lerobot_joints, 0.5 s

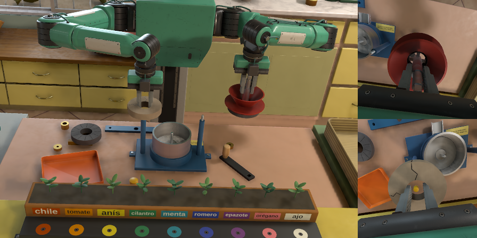R joints 102 29 -89 93 -80 95 -116, 605 -104 1022, 0 0 -100, -1 100 0, 24. L joints 104 49 -85 105 103 -103 58, 552 243 1068, -1 0 -100, 0 100 0, 22. Torso joints 562. Base. Camera 1823 -74 1791, -83 6 -56, 3 100 6
{"right_j1.pos": 101.5, "right_j2.pos": 29.3, "right_j3.pos": -89.5, "right_j4.pos": 93.0, "right_j5.pos": -79.6, "right_j6.pos": 95.3, "right_j7.pos": -116.2, "right_grip.pos": 22, "left_j1.pos": 104.2, "left_j2.pos": 48.6, "left_j3.pos": -84.7, "left_j4.pos": 104.9, "left_j5.pos": 103.5, "left_j6.pos": -103.1, "left_j7.pos": 58.0, "left_grip.pos": 20, "t1.pos": 562.4, "forward.pos": 0.0, "left.pos": 0.0, "turn_left.pos": 0.0}

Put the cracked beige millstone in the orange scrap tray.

{"right_j1.pos": 100.8, "right_j2.pos": 39.4, "right_j3.pos": -89.3, "right_j4.pos": 88.5, "right_j5.pos": -82.2, "right_j6.pos": 97.3, "right_j7.pos": -130.8, "right_grip.pos": 26, "left_j1.pos": 104.9, "left_j2.pos": 48.7, "left_j3.pos": -85.2, "left_j4.pos": 104.9, "left_j5.pos": 103.8, "left_j6.pos": -103.0, "left_j7.pos": 57.9, "left_grip.pos": 0, "t1.pos": 563.2, "forward.pos": 0.0, "left.pos": 0.0, "turn_left.pos": 0.0}
